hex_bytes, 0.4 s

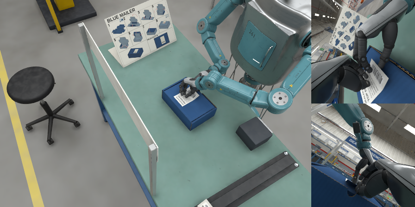R 211 1037 795, -61 55 -57, -52 -82 -23, 18, tips 15 30 124, 21 63 126, 4 63 125. L 160 1043 766, -26 95 -17, 57 0 -82, 5, tips 15 -37 125, 21 -57 125, 4 -57 125. Base. Camera 1135, 0 83 56, 100 0 0

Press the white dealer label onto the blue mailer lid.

81D7706838137FA805AE38007F27F6800800800800800800800800800800800800EFF800800800800800800800800800800800800
